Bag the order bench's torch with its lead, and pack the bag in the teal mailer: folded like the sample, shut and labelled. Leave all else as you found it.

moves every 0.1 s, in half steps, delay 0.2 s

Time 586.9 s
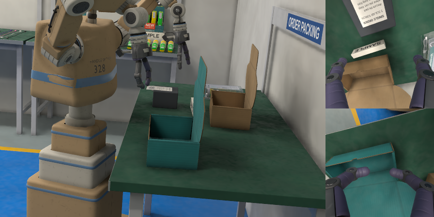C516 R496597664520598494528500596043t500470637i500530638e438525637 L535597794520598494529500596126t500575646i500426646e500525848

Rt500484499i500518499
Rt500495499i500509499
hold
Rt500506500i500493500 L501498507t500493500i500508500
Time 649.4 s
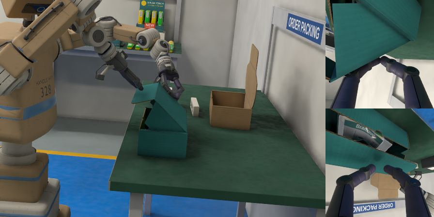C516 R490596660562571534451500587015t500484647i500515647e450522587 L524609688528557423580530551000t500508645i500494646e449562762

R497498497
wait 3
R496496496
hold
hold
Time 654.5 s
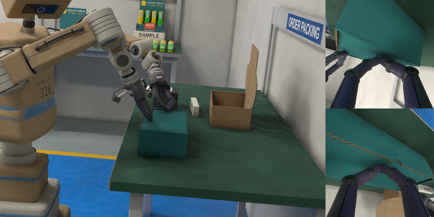C516 R501621654544587523454500589000t500495645i500506646e465542588 L516621688528558424581529552000t500506644i500495645e445568766

R493438463499504501500e484460468 L478430523511484509500t500499500e476454509
R493460471 L481452515510488507500t500502501i500498501
R496484487t500511496i500483492
Lt500500501i500499501
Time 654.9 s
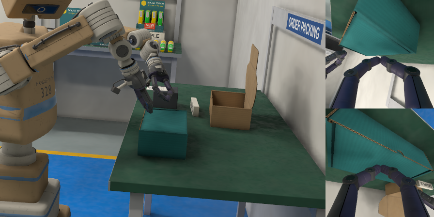C516 R501612649544587522455500590000t500495645i500507647e463536582 L514611692531561427576529558000t500508645i500494646e441562768

Rt500509495i500484492 Li500500501
Rt500502498i500494497 Lt500498500i500501500
R496496496t500501499i500495498 Lt500497500i500502500
R491486467500504503500t500501499 L480482505510488507500t500498498i500505497
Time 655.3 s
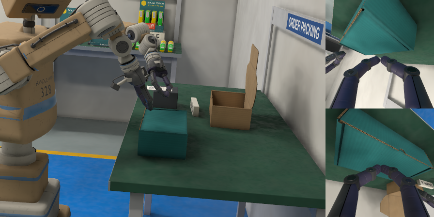C516 R501610648544587522456500590000t500496646i500507647e462534581 L514609693531563429575530559000t500509646i500493647e440560768

R485472430500510508500i500496498 L457464515522470518500t500494497i500511495
R479466403498516510500 L443456520530458524500t500491495i500516492
R476470394497518511500e483474426 L438460521533456527500t500498499i500505498
R478474393497518514500e469466425 L438464524534454528500t500499500i500503499
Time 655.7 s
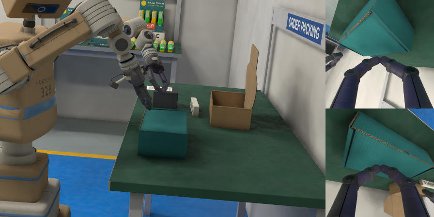C516 R499608641542588520459499591000t500494646i500507647e462532575 L510606695534570437566530569000t500508645i500495646e438556769

R478474393497518514500e468474424 L439466526534454528500
R476474391497520514500e466482425 L440466523534454528500i500503499e501410439
R478474390495520513500t500502499e458478427 L440464523534454528500t500498499e492398426
R476474391495518513500e456484432 L445468520530460524500e490414427
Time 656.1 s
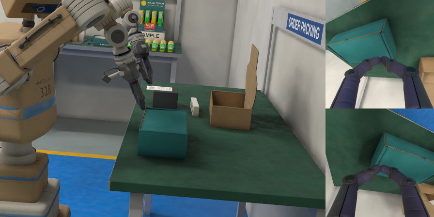C516 R495602618537592513471498596000t500494645i500507647e456526557 L497599701535588468534520592000t500509646i500495646e436542763

R476474391497518514500e456490434 L455474517525466521500e494436435
R479476394497518514500e450488443 L474484510516478515500e501462453
R478474393495518513500e450492448 Le502482476
R480478407495516513500e462500459 L496498501
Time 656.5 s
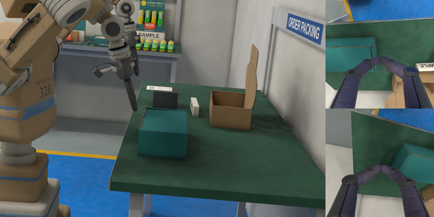C516 R490597594530595507485498599000t500494645i500507647e447523541 L485593706524597496503503600000t500508645i500495646e433524750

R483482426495514510500e470500473
R489486456497508506500e481496488 L497498500
R495492480497504503500t500502499e493494498
hold
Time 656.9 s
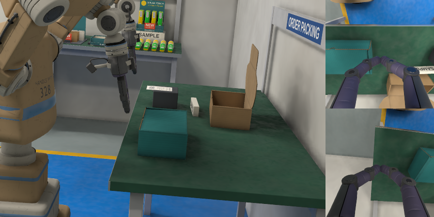C516 R486593574522598502497499600000t500494645i500507647e437522530 L484592707521598500499500600000t500508645i500495646e433522747

R499498501
hold
hold
Ri500497498
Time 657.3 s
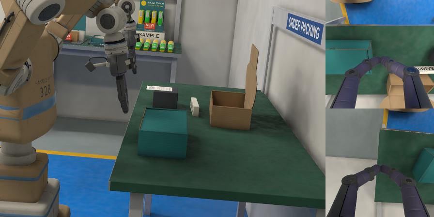C516 R486592572521598500499500600000t500494645i500507647e436522530 L484592707521598500499500600000t500508645i500495646e433522747

R500496503
hold
Rt500501499
hold
hold
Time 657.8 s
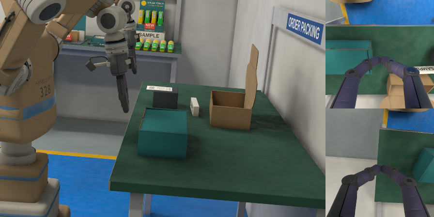C516 R486592572521598500499500600000t500494645i500508646e436521530 L484592707521598500499500600000t500508645i500495646e433522747

R497498500 B498501500
Rt500502499 B491505499
Ri500496499 B479512497
B466519495
B456525493
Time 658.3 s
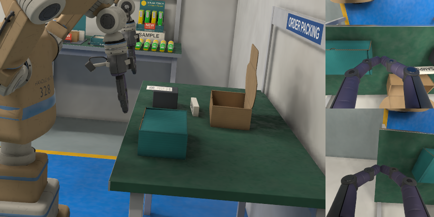C516 R485592572520598500499500600000t500494645i500507646e434521531 L483592707520598501499500600000t500508645i500495646e432522748

B452527492
B451528493
B454526494
B461522494
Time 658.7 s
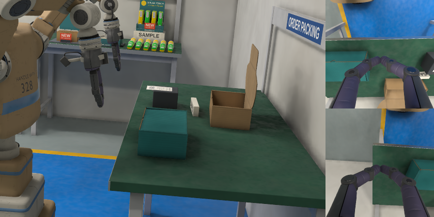C516 R465592581521598500501500600000t500494645i500507646e414521540 L466592716521598500501500600000t500508645i500495646e416522757

B471516495
B484509498
hold
hold
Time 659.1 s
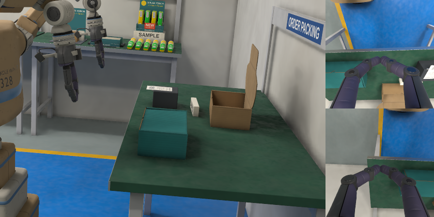C516 R447592589521598499503500600000t500494645i500507646e396522549 L450592724521598499503500600000t500508645i500495646e402522766

hold
hold
hold
hold
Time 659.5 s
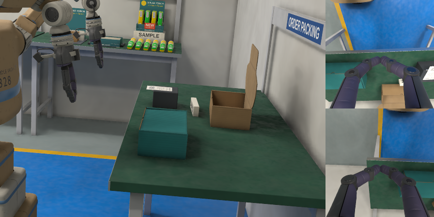C516 R447592589520598499503500600000t500494645i500507646e395522550 L450592724520598500503500600000t500508645i500495646e401522766

hold
hold
hold
L498500504499498499500
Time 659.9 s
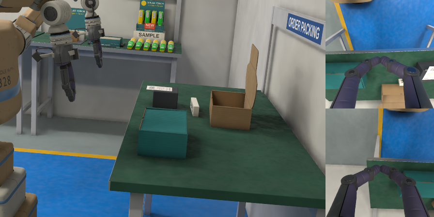C516 R446592590521598499503500600000t500494645i500507646e395521550 L450592724521598500503500600000t500508645i500495646e400522767

L506508524490488493500t500500499i500501499
L518518549478478485500t500505500i500494500
L527528573468468477500t500511501i500486501
L532536588462460473500t500512501i500485501
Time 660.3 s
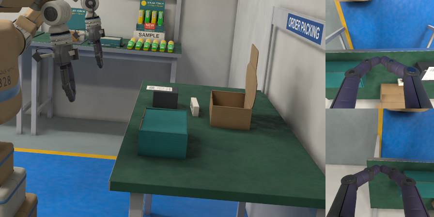C516 R446592589521598499503500600000t500494645i500507646e395521550 L450593726523597498499503600000t500509645i500495646e400524770

L534540591459456470500
L536540592459454470500t500503500
L537540591459454470500i500499500
L536538589459454470500
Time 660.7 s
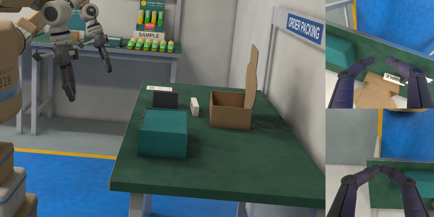C516 R446592590521598499503500600000t500494645i500507646e395522550 L458600743543588481476532592022t500520646i500481647e389546792

L536538589460454469500
L536538589460454469500
L536538589460454469500
L536540589460454469500e434572487
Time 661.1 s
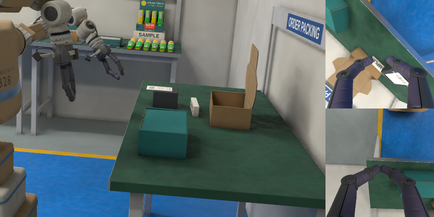C516 R446592590521598499503500600000t500494645i500507646e395522550 L467609763568569475459564565024t500521646i500480647e373576802

L537540588459454470500e448544488
L536536586462454470500e469518493
L531530575467460473500e492498500
L523524558474470478500e507486505
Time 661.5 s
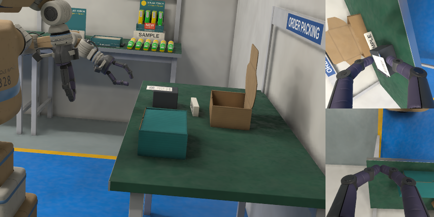C516 R446592590521598499503500600000t500494645i500507646e395521550 L476618782588545484460587527024t500521646i500480647e359591800

L513510532485482487500e511490503
L502498509e507494502
hold
hold
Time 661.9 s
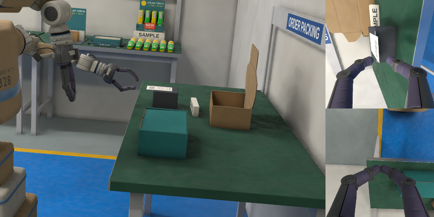C516 R446592590521598499503500600000t500494645i500507646e395521550 L481624795595530497470595501024t500521646i500480647e359590800

hold
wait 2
L499492496
hold
hold
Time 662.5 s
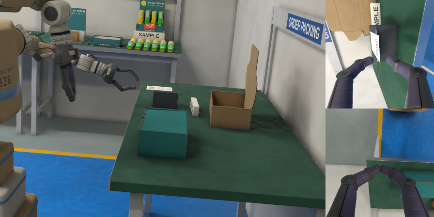C516 R446592590521598499503500600000t500494645i500507646e395521550 L481624795595530498470596500024t500521646i500480647e359590800

hold
L511502498500500497500e522478507
L527506500e549452512
L540510499502498496500e573442509
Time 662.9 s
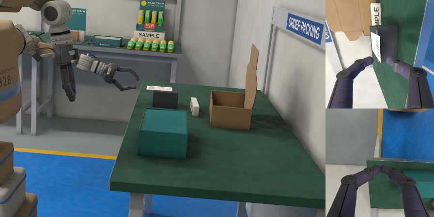C516 R446592590521598499503500600000t500494645i500507646e395521550 L481623795595530498470596500024t500521646i500480647e359590800

L544510495500498494500
L540506493
L531504496
L523500498
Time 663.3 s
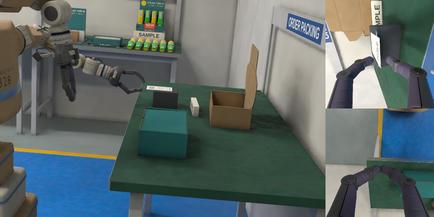C516 R446592590521598499503500600000t500494645i500507646e395521550 L489626795596527498473596500024t500521646i500480647e373579802

L516500499e526498493
L509498498501500499500e516500496
Le509500498
hold
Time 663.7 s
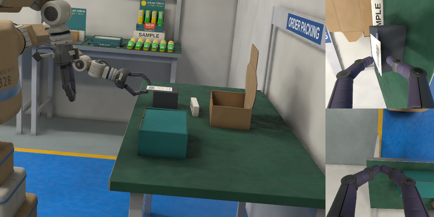C516 R446592590521598499503500600000t500494645i500507646e395522550 L495627795596526499474596500024t500521646i500480647e381577801

hold
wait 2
L497496500
L496496501
hold
